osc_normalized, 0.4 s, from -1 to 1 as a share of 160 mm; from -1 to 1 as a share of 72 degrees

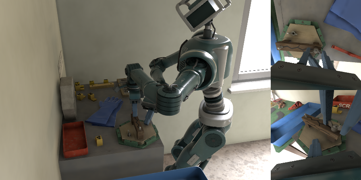R 244 310 39, 13 83 -55, 99 -15 0, 0. L 302 315 92, -1 0 -100, 40 -92 0, 39. Base. Camera -54 1307 716, 30 -85 -44, -94 -33 -1

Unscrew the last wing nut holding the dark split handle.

[0.000, 0.000, 0.000, 0.000, 0.000, 0.000, 1.00, 0.000, 0.001, 0.001, 0.001, 0.000, 0.097, 1.00, 0.000, 0.000, 0.000]
